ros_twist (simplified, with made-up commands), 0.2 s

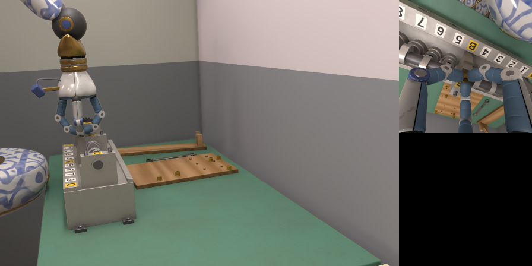R 319 -44 149, 0 0 -100, 8 100 0, 8, tips 0 -12 132, 11 6 132, -10 6 132. Base. Camera 306 -1027 353, 29 93 -22, 95 -30 -4

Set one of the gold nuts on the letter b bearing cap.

twist: {linear: {x: -0.001, y: 0.000, z: 0.000}, angular: {x: 0.00, y: 0.01, z: -1.96}}
gripper: {position: 0.000}
thumb: {thumb_x: 0.000, thumb_y: 0.000, thumb_z: 0.000}
index: {index_x: 0.000, index_y: 0.000, index_z: 0.000}
middle: {middle_x: 0.000, middle_y: 0.000, middle_z: 0.000}
cmd_vel: {linear: {x: 0.000, y: 0.000}, angular: {z: 0.00}}
